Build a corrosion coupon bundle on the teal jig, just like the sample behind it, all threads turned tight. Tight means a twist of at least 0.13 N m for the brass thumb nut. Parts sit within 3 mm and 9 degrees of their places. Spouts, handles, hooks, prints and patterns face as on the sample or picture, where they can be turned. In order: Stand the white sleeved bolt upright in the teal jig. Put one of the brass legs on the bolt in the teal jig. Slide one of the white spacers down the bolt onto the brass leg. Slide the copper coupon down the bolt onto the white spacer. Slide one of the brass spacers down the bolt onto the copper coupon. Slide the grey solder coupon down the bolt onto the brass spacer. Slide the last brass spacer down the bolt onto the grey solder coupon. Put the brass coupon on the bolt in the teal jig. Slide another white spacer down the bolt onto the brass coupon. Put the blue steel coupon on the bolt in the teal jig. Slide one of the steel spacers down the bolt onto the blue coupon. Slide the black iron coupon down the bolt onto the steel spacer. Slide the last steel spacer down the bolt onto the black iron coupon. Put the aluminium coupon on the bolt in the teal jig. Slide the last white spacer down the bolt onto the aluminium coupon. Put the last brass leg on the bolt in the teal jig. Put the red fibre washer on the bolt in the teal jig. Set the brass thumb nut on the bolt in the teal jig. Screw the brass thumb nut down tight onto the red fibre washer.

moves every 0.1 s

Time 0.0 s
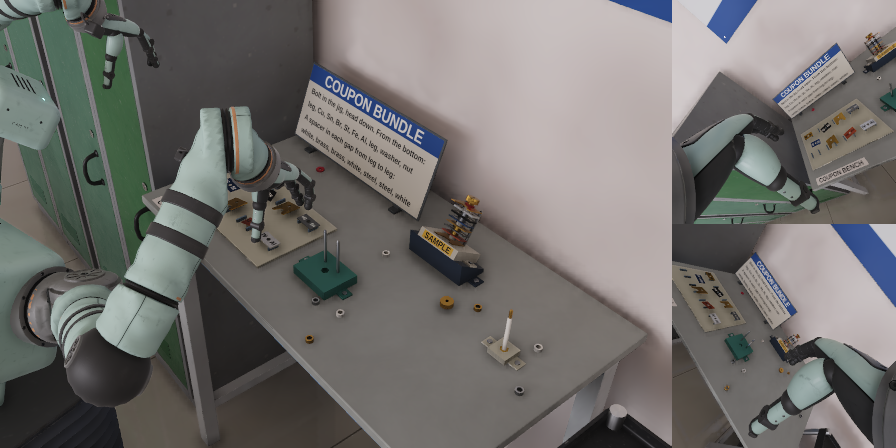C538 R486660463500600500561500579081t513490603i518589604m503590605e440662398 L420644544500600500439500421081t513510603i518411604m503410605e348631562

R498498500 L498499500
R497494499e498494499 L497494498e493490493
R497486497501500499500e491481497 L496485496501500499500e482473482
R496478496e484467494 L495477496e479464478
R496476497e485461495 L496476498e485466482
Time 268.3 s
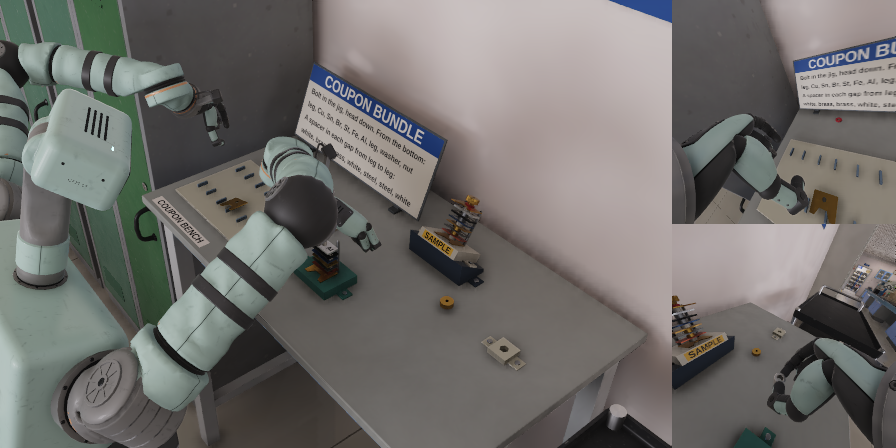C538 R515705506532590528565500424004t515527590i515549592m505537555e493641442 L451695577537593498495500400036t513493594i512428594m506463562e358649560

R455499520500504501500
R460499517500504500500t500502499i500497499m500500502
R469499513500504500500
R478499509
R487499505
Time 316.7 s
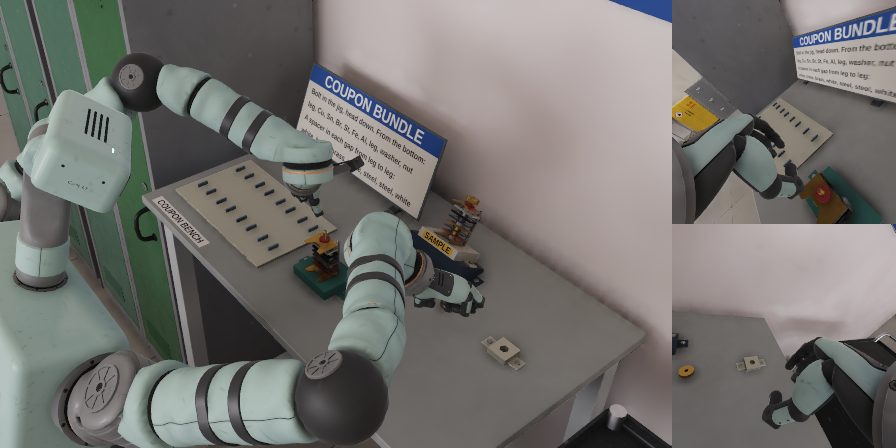C538 R546698459507595532598500480022t513516590i513564591m505537562e505646375 L492699526521597512547501412015t514480591i514442592m505463562e429636521

R507524537490495502500t500501500i500499500m499500500 L466494540501512497500
R508527540489495502500t500505499i501492498m500500499 L466496539501511497500
R508528540489495501500t500497501i499503502m500500501 L467496538501511498500
R507528540490495501500 L467495538501512498500
R507527539490495500500 L467495539501512497500
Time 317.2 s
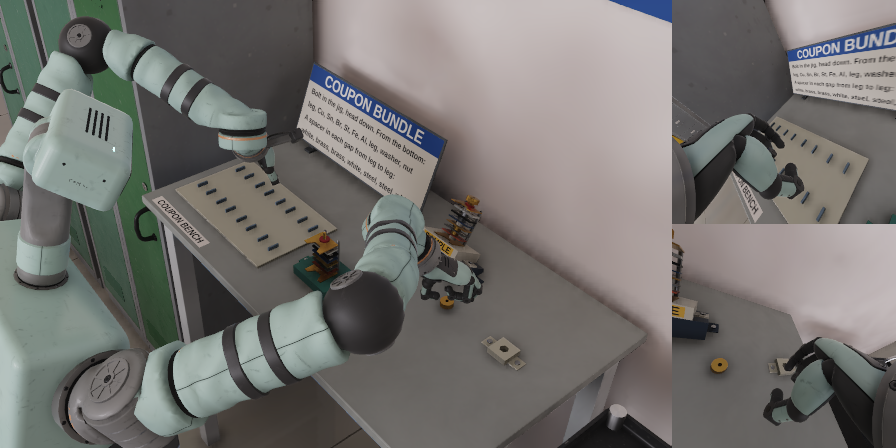C538 R551715480501599512599501489019t513518590i514562591m505537562e511647404 L475697548529595508525500403015t514480591i514442592m505463562e404631542

R506523535491495500500 L467496539500511497500
R505519530493496500500 L466496539500511498500e447518531
R504514522495497500500 L467495539501511498500e446525529
R503509514496498499500 L468496538501511497500
R501503506 L472496533501510497500
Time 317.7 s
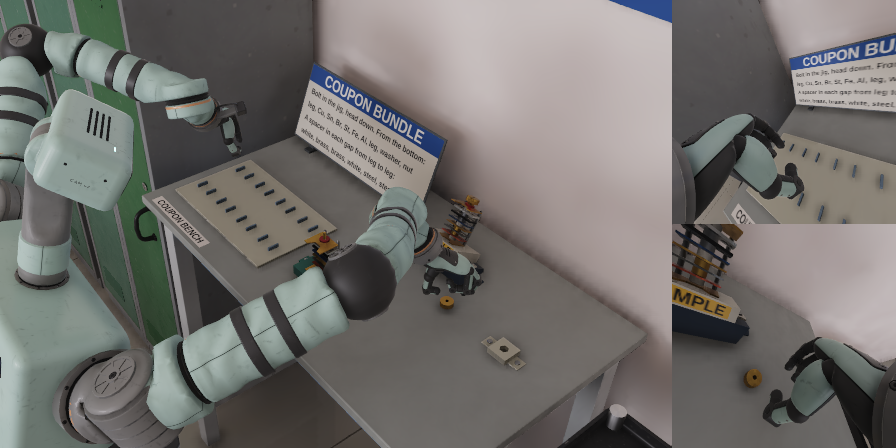C538 R554724493500600500600500495020t513517591i514563592m505537562e511654424 L458696569536593501503500400015t514480591i514442592m505463562e372640557

L476496527500508498500e463524511
L482496520500506499500
L488497514501504499500
R500500499 L494498506
hold
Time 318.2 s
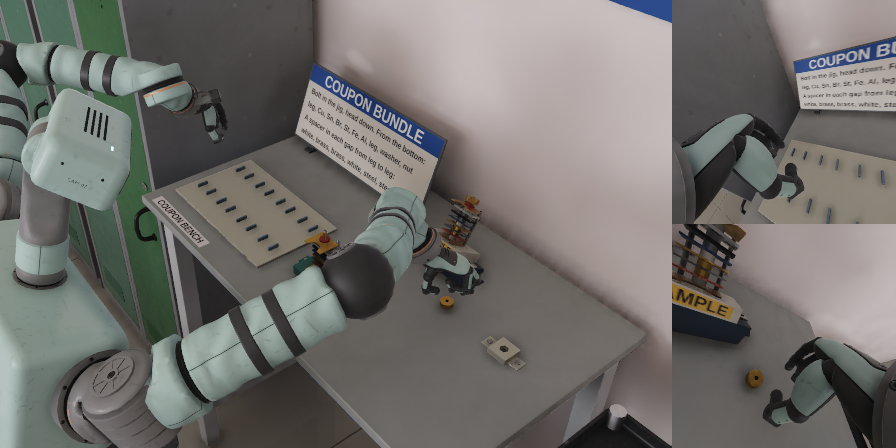C538 R554724493500600500600500495020t513517591i514563592m505537562e510655425 L450695578537593498495500400015t514480591i514442592m505463562e358649560

hold
hold
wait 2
R500498498 L500498498
L501498497
hold
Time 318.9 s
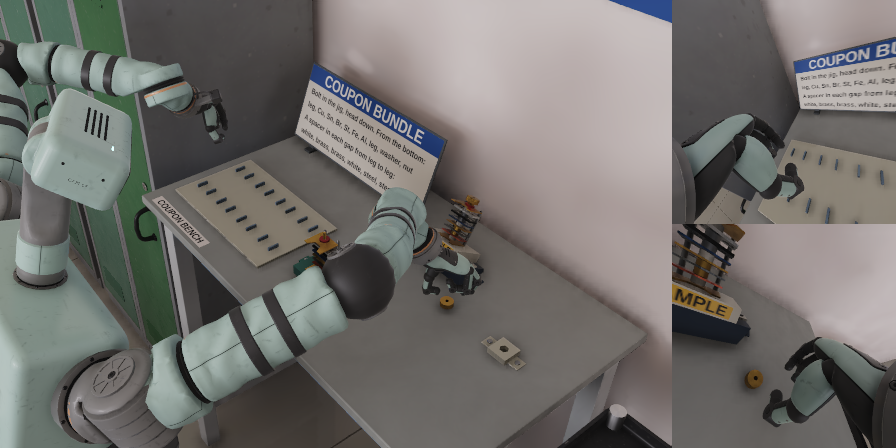C538 R554724493501600500600499495020t513517591i514563592m505537562e510655425 L451695577537593498495500400015t514480591i514442592m505463562e358648560

R499499498
hold
hold
R500507505
R500516510500500501500
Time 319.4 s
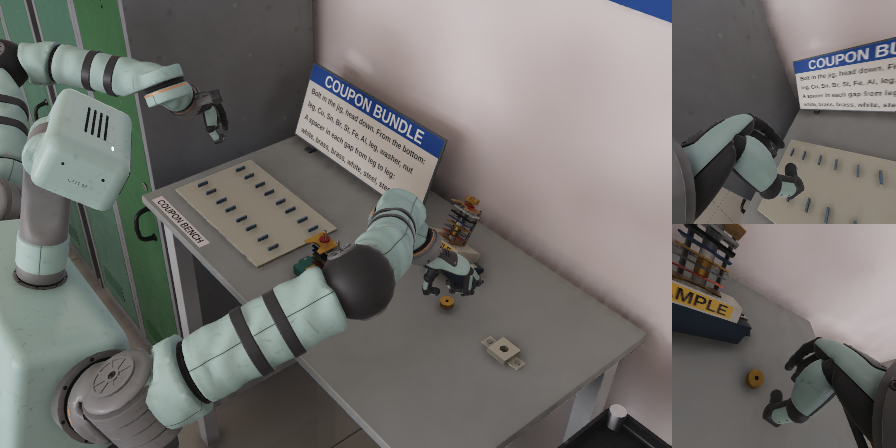C538 R554725493501600500600499495020t513517591i514563592m505537562e510656426 L451695577537593498495500400015t514480591i514442592m505463562e358648560

R500519510
R500517507
R499513502
R499508499
hold
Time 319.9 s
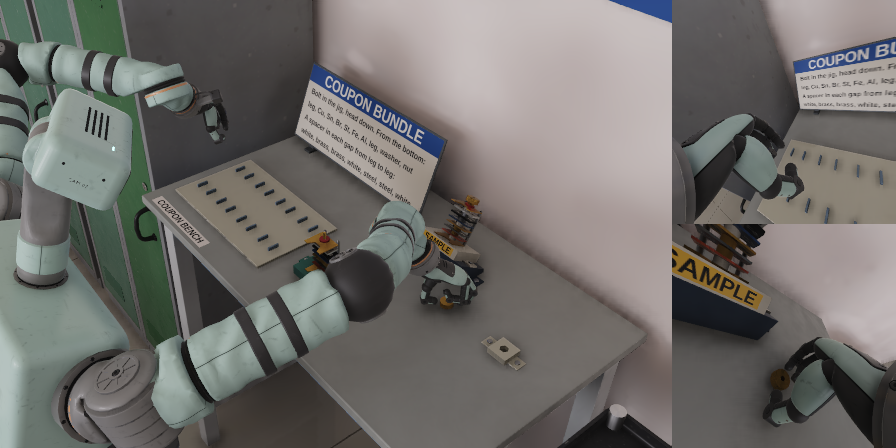C538 R554734497500600500600500495020t513517591i514563592m505537562e511661430 L451695577537593498495500400015t514480591i514442592m505463562e358648560

R500500499
hold
hold
Rt501503500i501497500
R499498498t501505500i501495500
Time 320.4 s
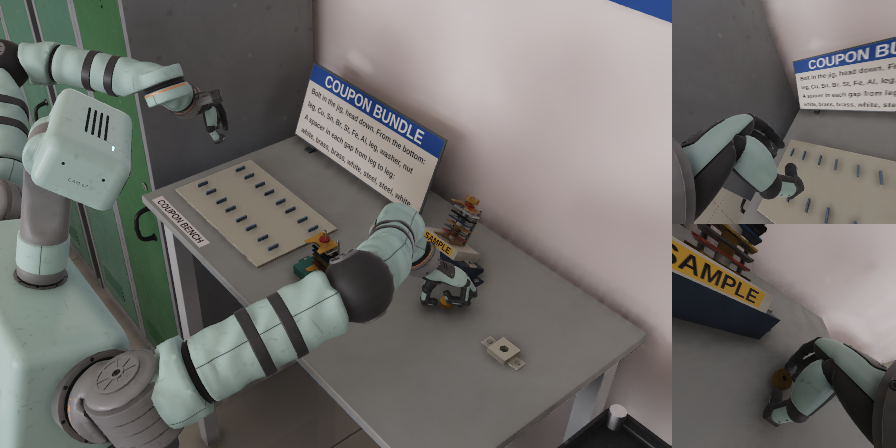C538 R554735497500600500600500495018t514518591i514561592m505537562e511662431 L451695577537593498495500400015t514480591i514442592m505463562e358648560

Ri501495500
Ri500495500
Ri500495500
Rt500501500i500495500
Rt500498499i500499499
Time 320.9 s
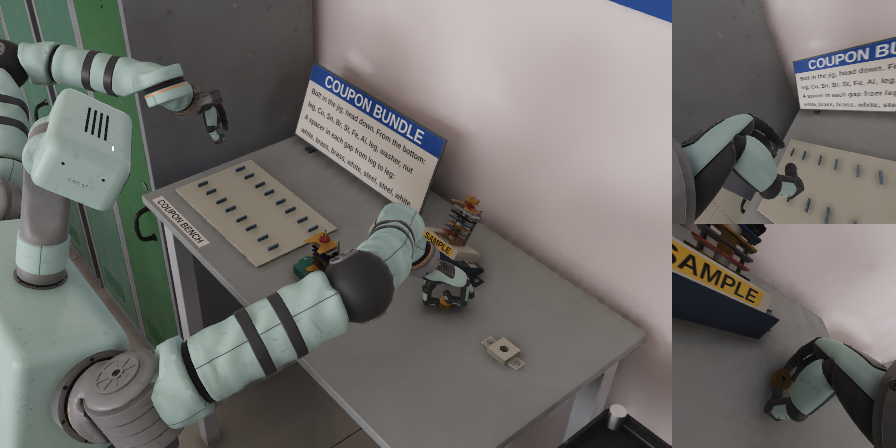C538 R554735497500600500600500495012t514521591i514555592m505537562e511662430 L451695577537593498495500400015t514480591i514442592m505463562e358648560

Rt500501499i500498498m500500499
Rt500504498i501496497m500500497
hold
Rt501505499i501495499m500500497
Rm500500497
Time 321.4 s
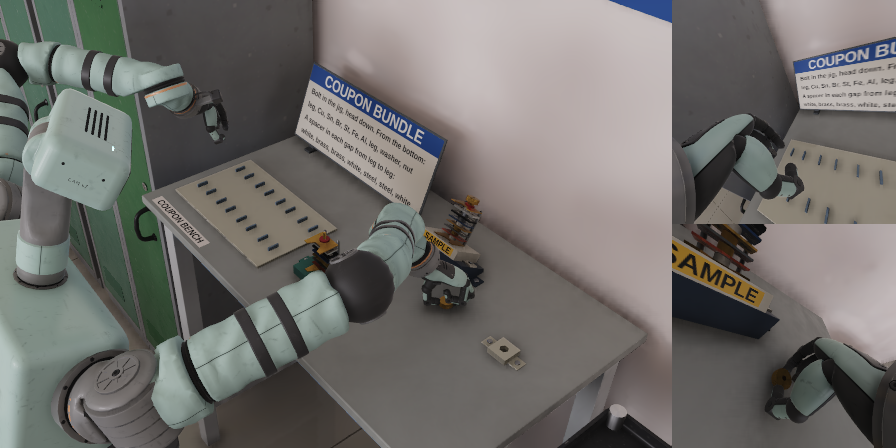C538 R554735497500600500600500495011t514522590i515555591m505537559e511662430 L451695577537593498495500400015t514480591i514442592m505463562e358648560

Ri501494499
Rm500500497
hold
R500498499
R500495499t500505498m500500498
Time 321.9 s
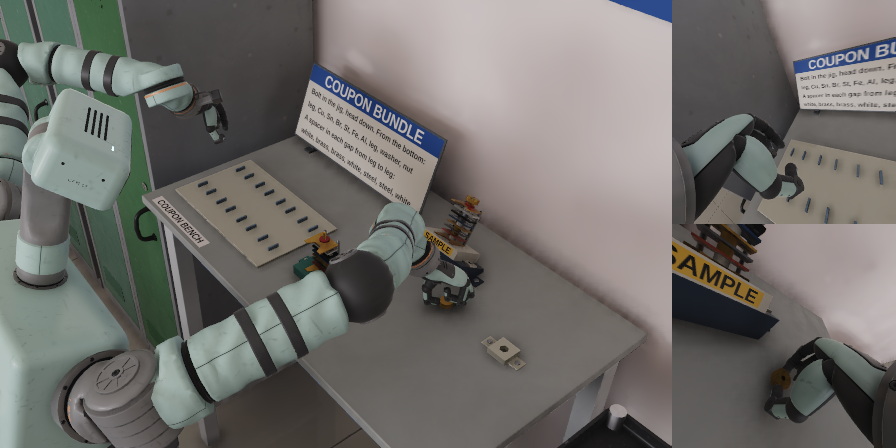C538 R554734497500600500600500495011t515522591i515554592m505537555e511662431 L451695577537593498495500400015t514480591i514442592m505463562e358648560

R499490499
R497484499
R493479500m500501498
R478477504500498500500
R463477508
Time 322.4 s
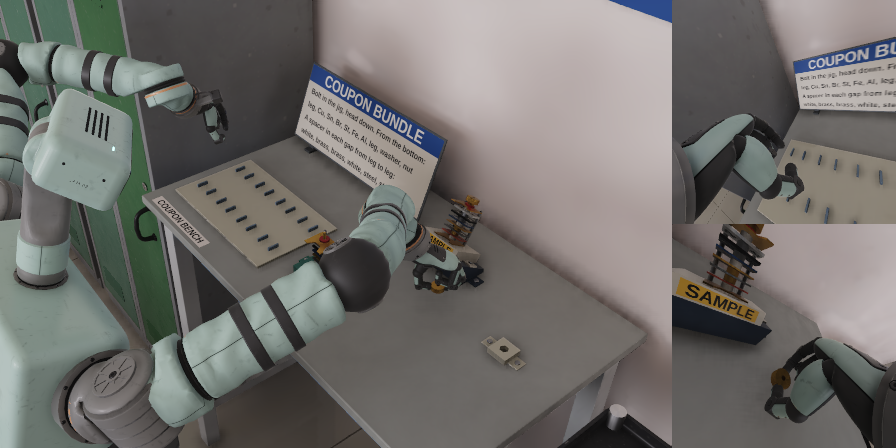C538 R547725499500600500600500497011t515523591i515555592m505538553e509656429 L451695577537593498495500400015t514480591i514442592m505463562e358648560

R455477510500498500500
R452477511500498500500
R451478511500498500500
R452478511500498501500
R451478511499498501500
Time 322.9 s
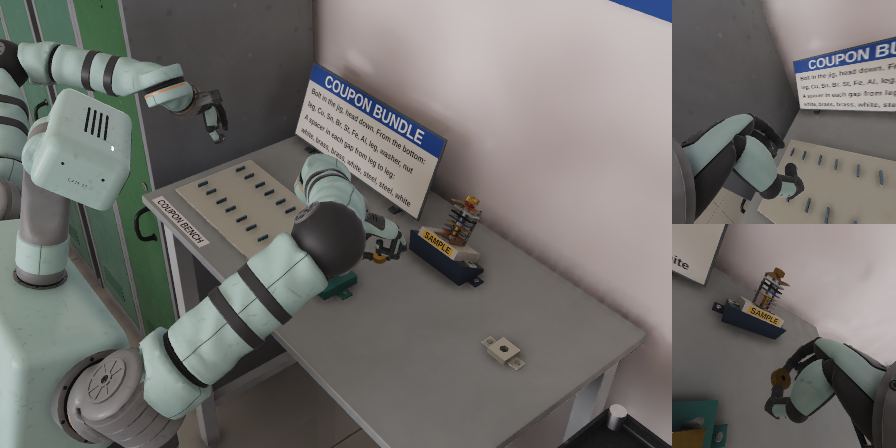C538 R522713505500600500600500500011t515523591i515555592m505538552e502645433 L451695577537593498495500400015t514480591i514442592m505463562e358648560

R452478511499498500500
R457480510500498500500
R463483508500498501500
R472487505
R482491503
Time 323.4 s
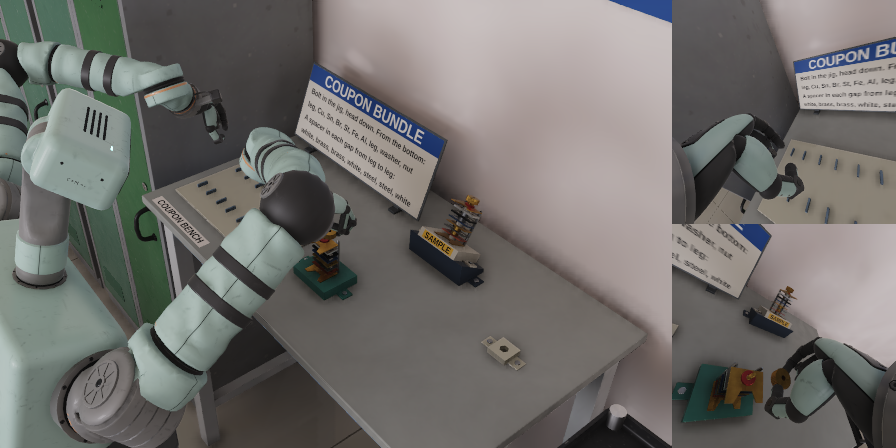C538 R502705510500600500600500503011t515523591i515555592m505538552e492637439 L451695577537593498495500400015t514480591i514442592m505463562e358648560

R491495501
R497497499
hold
hold
R500501506500499499500
R500503513500499498500
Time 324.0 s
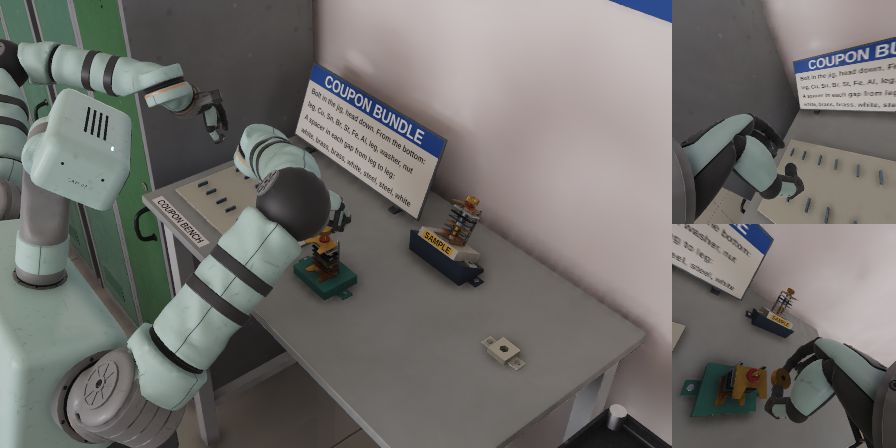C538 R500705512500600500600500504011t515523591i515555592m505538552e491637441 L451695577537593498495500400015t514480591i514442592m505463562e358648560

R500504513500500498500
R500504508
R500504503
R500504499
R500504498
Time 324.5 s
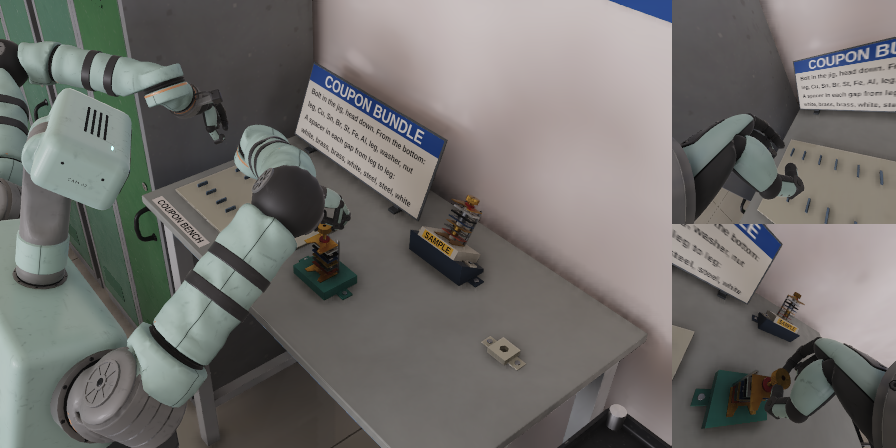C538 R501708516502600499600498504011t515523591i515555592m505538552e489640445 L451695577537593498495500400015t514480591i514442592m505463562e358648560

R500503499
R499503499
R499502499
R500501498
hold
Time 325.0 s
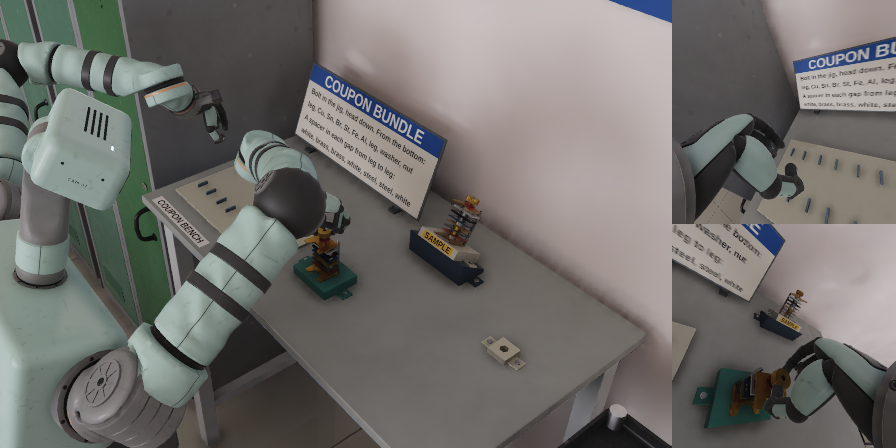C538 R501710516502600499600498504011t515523590i515555592m505538552e490641446 L451695577537593498495500400015t514480591i514442592m505463562e358648560

hold
hold
hold
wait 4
R500499499e507509500
Re510514502
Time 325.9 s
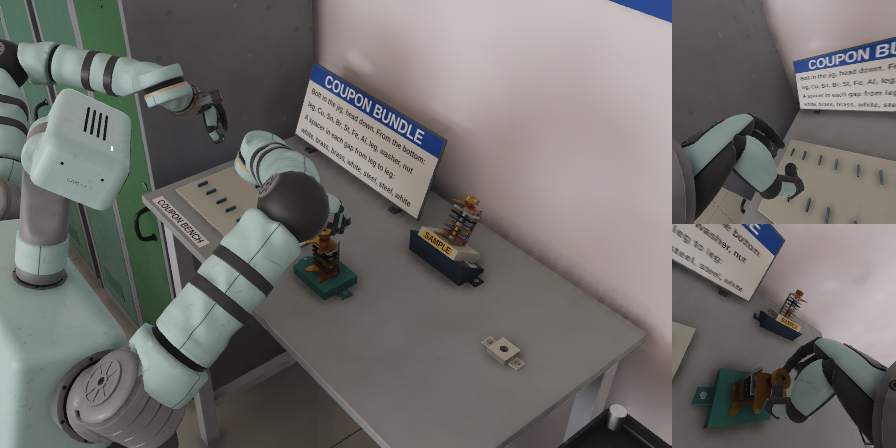C538 R501710516502600499600498504011t515523590i515555592m505538552e491642446 L451695577537593498495500400015t514480591i514442592m505463562e358648560

R500499498500503500500
R500499498500508500500
R499499499500513500500
R499499499500516500500
R499499498500518500500
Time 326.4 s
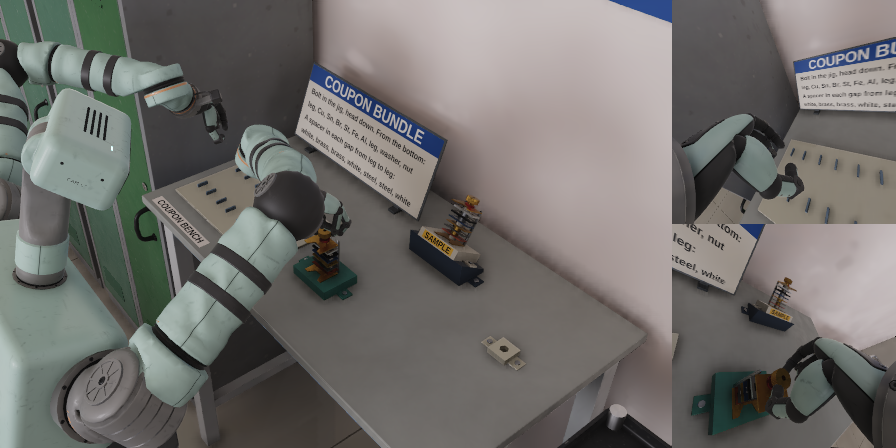C538 R500710516502600499598498483011t514523590i515555592m505538552e489644449 L451695577537593498495500400015t514480591i514442592m505463562e358648560

R499499498500518500500
R499499498500518499500
R499499498500518499500
R499499499500518500500
R500499499500518500500
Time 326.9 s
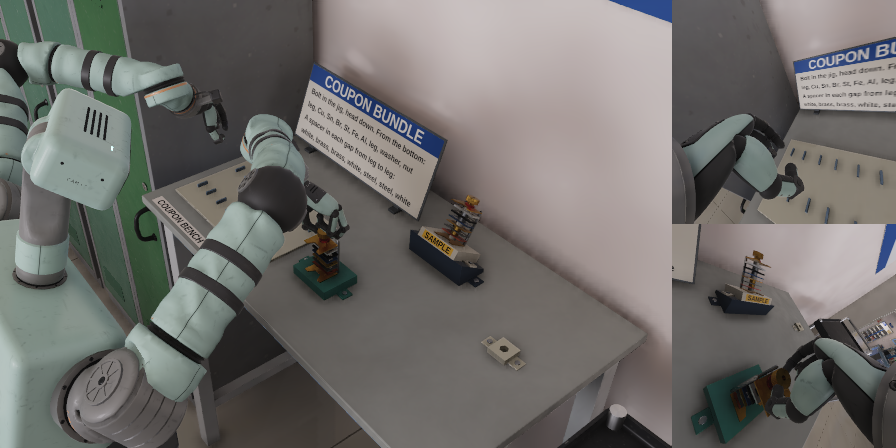C538 R500710516501600498587498450011t514523590i515555592m505538552e483647456 L451695577537593498495500400015t514480591i514442592m505463562e358648560

R499499499500518500500t501504499i501493497
R499499498500518500500
R500499498500518500500
R500499499500518500500
R499499499500514500500e495515510
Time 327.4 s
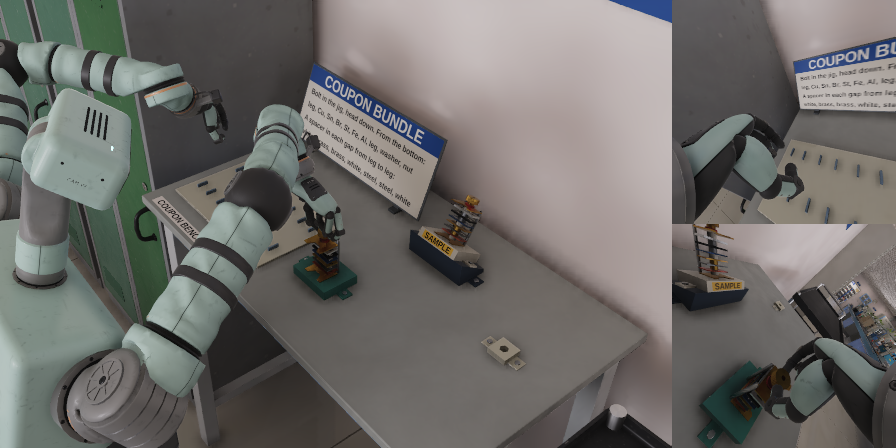C538 R500710517501600498565498424011t515523591i515554592m505538552e478651462 L451695577537593498495500400015t514480591i514442592m505463562e358648560

R499499498500508500500
R499499498500504500500
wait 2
Rt500503499i501495498
Rt500501499i500498499
Rt500499500i500501500
Ri500501500
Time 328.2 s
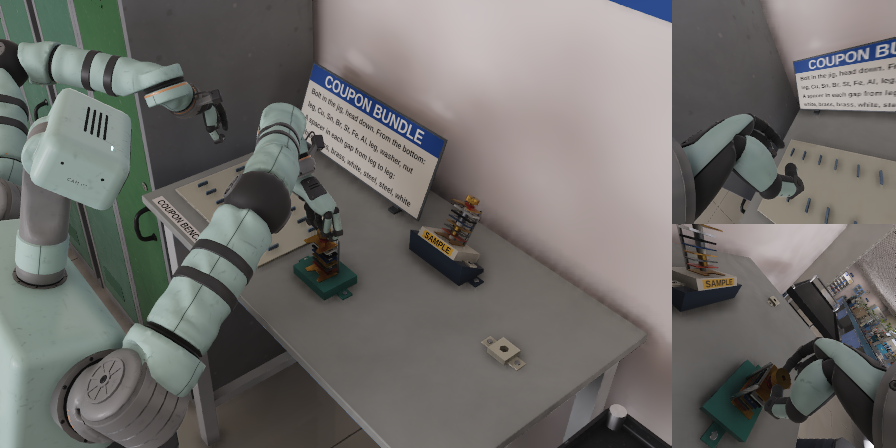C538 R500710517500600497561498421012t515522591i515556592m505538552e477654463 L451695577537593498495500400015t514480591i514442592m505463562e358648560

Rt500497500i500502500
Rt500497500i500502500
Rt499494501i499506499m500500501
Rt499496500i499506499m500499505
hold
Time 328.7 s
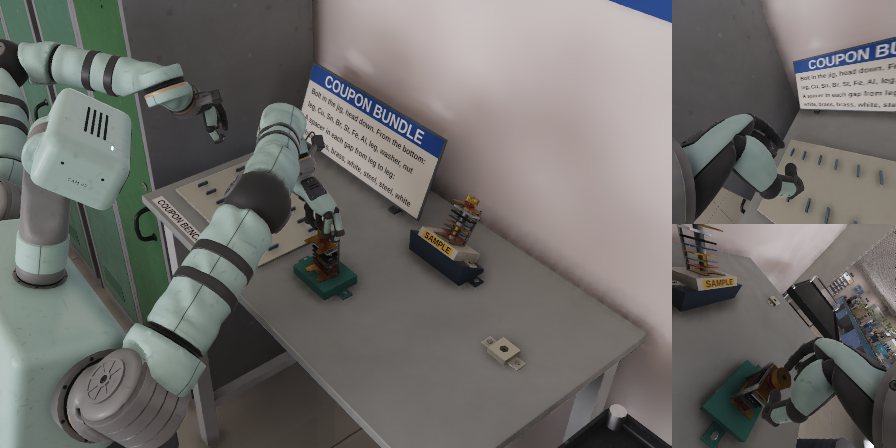C538 R500710517500600497561498421021t514516591i514562591m505537555e477654463 L451695577537593498495500400015t514480591i514442592m505463562e358648560

Ri499502500m500500505
Rm500500505
Rm500500505
hold
hold
hold
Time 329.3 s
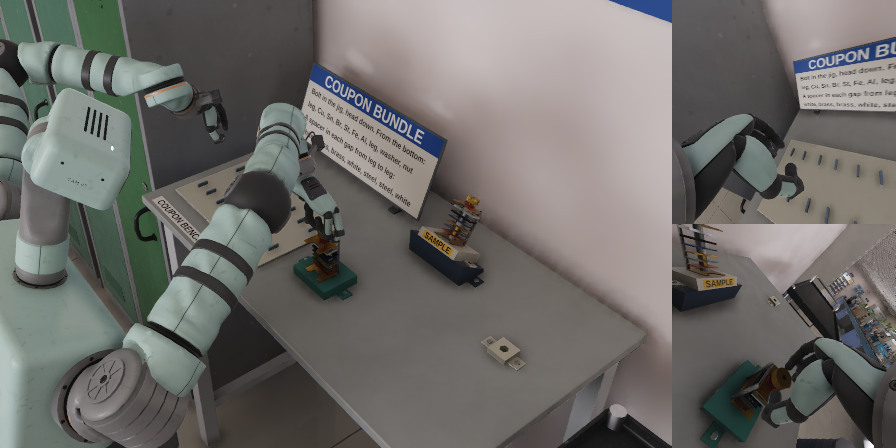C538 R500710517500600497561498421021t514516591i514563592m505537562e477654463 L451695577537593498495500400015t514480591i514442592m505463562e358648560

hold
hold
hold
R500499497
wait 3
R500493497
R500486497
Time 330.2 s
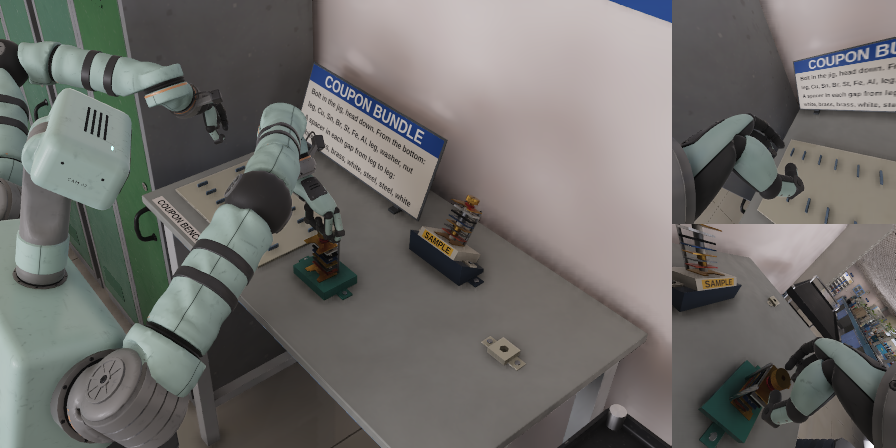C538 R500709516500600497561498421021t514516591i514563592m505537562e478653463 L451695577537593498495500400015t514480591i514442592m505463562e358648560

R500477497502497498500
R502471494503494497500
R511474480503490496500
R522482466505488495500 L501498497
R527490458506487496500 L508499489500499502500
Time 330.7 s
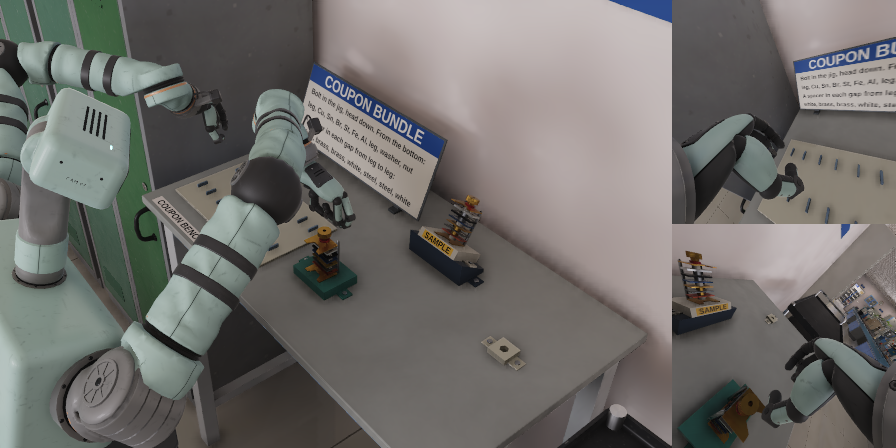C538 R505698509507600504571498430021t514516591i514563592m505537562e484640450 L451695577537593498495500400015t514480591i514442592m505463562e359648560

R529495457505488496500e537489448 L516500479500498504500
R529497457505488496500 L525501469500497505500
R528497457505488497500 L531502462500497506500
R528497457505489497500 L533503458500497507500
R528497457505489497500 L534503457500497508500
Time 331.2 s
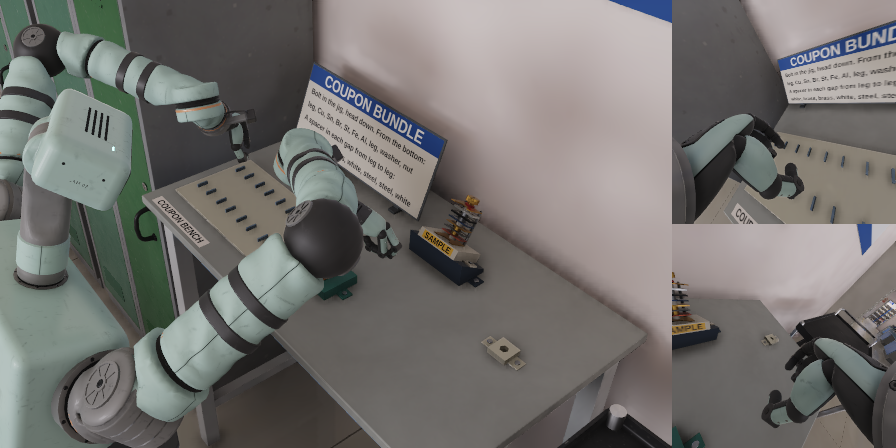C538 R521696486511598517585499448021t514516591i514563592m505537562e501636419 L465697561528596500500500400015t514480591i514442592m505463562e382639556

R529497457505488497500 L534502457500497508500
R529497457506489497500 L534502457500497507500
R529497457506489498500 L534503457499497507500
R528497459505489498500 L533504458499497507500
R524497464505490498500 L533503459500497507500
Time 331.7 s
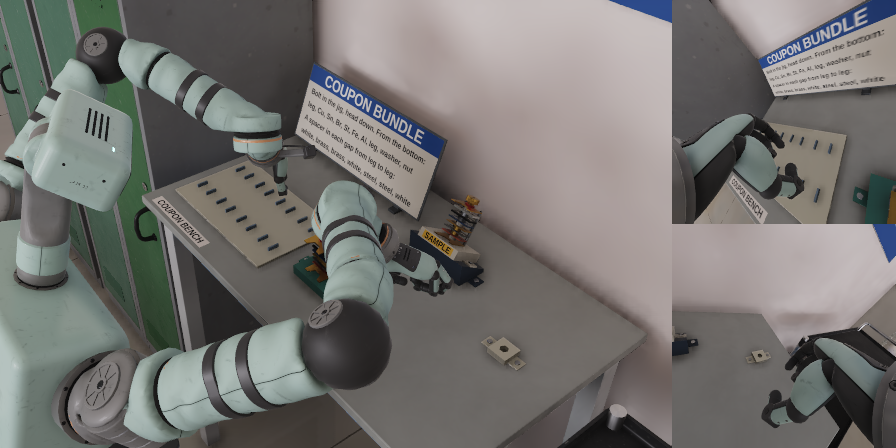C538 R538695464510595530595500468021t514516591i514563592m505537562e506643384 L484699537513599501507500400015t514480591i514442592m505463562e412635540

R520497470505492499500 L533503460500497507500
R515498477503494499500 L529503463499497506500
R509498485502496499500 L525502469499498505500
R503497494 L518501478499498503500
R500498499 L511501485499499502500
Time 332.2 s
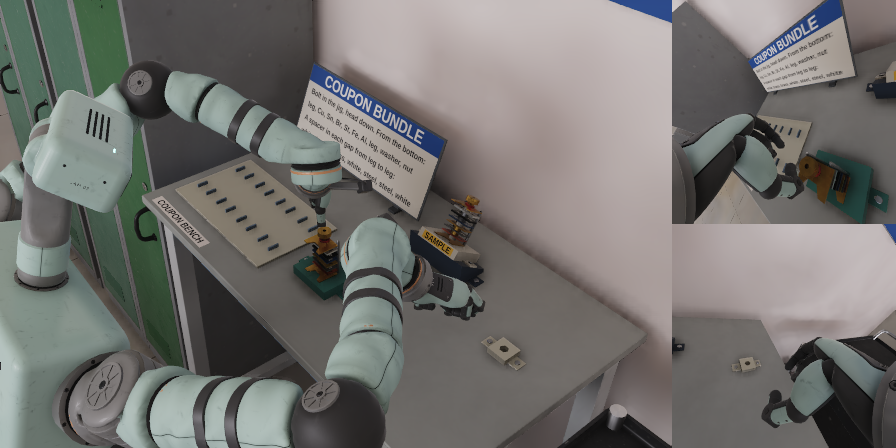C538 R545695453508593537598500478021t514516591i514563592m505537562e504650368 L499701519501600500513500401015t514480591i514442592m505463562e432640520

L504500493
L500499498
hold
hold
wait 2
R498498501 L498498501
